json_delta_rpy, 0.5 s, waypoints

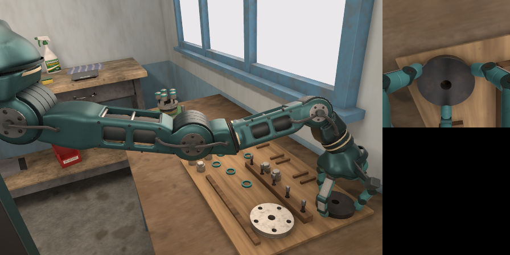R 715 -172 25, 0 0 -100, -79 61 0, 78, tips 0 -47 152, 41 24 152, -40 23 152. Base. Camera 286 -580 498, 20 88 -43, 96 -27 -10

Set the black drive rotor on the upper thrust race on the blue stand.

{"arm": {"position": {"x": -4.5, "y": 47.5, "z": 28.1}, "rotation": {"roll": 0.0, "pitch": -0.1, "yaw": 0.5}, "grip": 0.43, "thumb": {"thumb_x": 0.0, "thumb_y": 16.2, "thumb_z": -3.4}, "index": {"index_x": -21.8, "index_y": -12.3, "index_z": -5.5}, "middle": {"middle_x": 21.5, "middle_y": -11.7, "middle_z": -5.8}}, "base": {"forward": -0.1, "left": 0.0, "turn_left": 0.0}}
